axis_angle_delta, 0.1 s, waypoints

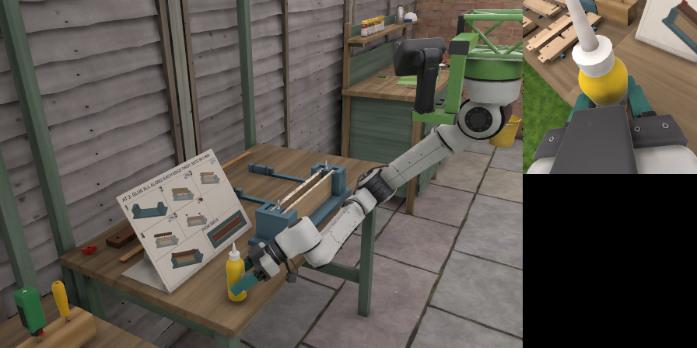R 827 468 56, 61 62 -50, 71 -70 0, 51. Base. Camera 220 1288 800, 48 -78 -39, -86 -51 -4

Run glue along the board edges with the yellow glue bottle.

position: 0.0 0.0 -0.1; rotation: 0.83 0.12 0.55 0.2; gripper: 4.2
base: 0.0 0.0 0.0
